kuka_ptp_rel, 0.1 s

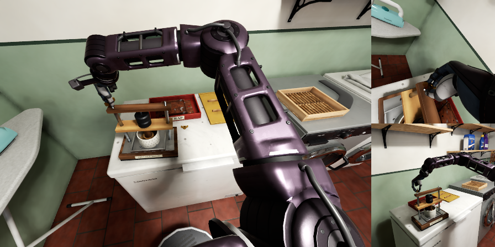R joints 113 23 -107 88 82 -60 56, 587 -8 275, 0 0 -100, 97 25 0, 10, tips 13 26 105, 20 50 105, 5 49 105, -8 36 47, -19 35 43. Torso joints 699. Base. Head -30 46. Camera 121 -42 571, 59 -35 -73, -50 -86 0

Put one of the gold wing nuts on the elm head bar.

PTP_REL {A1 -0.39, A2 0.05, A3 -0.15, A4 0.25, A5 -0.56, A6 0.26, A7 0.41}
GRIP(0.0)
SET_thumb({thumb_x 0.0, thumb_y 1.0, thumb_z -1.0})
SET_middle({middle_x 0.0, middle_y 0.0, middle_z -1.0})
